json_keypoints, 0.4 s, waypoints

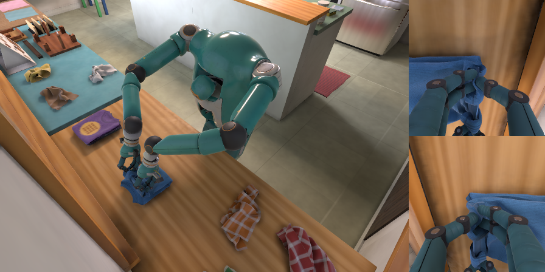R 590 -9 856, 37 6 -93, -93 -4 -37, 0, tips 0 -6 142, 12 9 144, -12 8 144. L 590 116 857, 38 -3 -92, 93 3 38, 0, tips 0 6 142, 12 -7 144, -12 -7 145. Base. Camera 743 674 1761, -44 -50 -74, -75 67 0
{"right": {"points": [546.4, -16.1, 967.2, 599.7, -8.6, 859.5, 581.2, -9.3, 852.1], "thumb": [0.0, -6.3, 141.8], "index": [11.5, 8.6, 144.5], "middle": [-11.5, 8.2, 144.1]}, "left": {"points": [544.9, 119.4, 967.8, 599.7, 116.6, 860.6, 581.2, 116.0, 853.0], "thumb": [0.0, 6.4, 141.6], "index": [11.5, -7.2, 144.1], "middle": [-11.5, -7.4, 144.7]}, "base": [0.0, 0.0, 0.000]}

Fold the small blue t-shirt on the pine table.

{"right": {"points": [550.2, -15.6, 943.9, 610.8, -8.0, 840.1, 592.7, -8.6, 831.5], "thumb": [0.0, 14.7, 129.8], "index": [11.5, -8.8, 135.7], "middle": [-11.5, -8.9, 135.5]}, "left": {"points": [548.8, 120.2, 944.4, 610.7, 117.3, 841.2, 592.7, 116.7, 832.4], "thumb": [0.0, -12.3, 130.6], "index": [11.5, 10.0, 135.3], "middle": [-11.5, 9.9, 135.5]}, "base": [-0.3, 0.0, 0.000]}
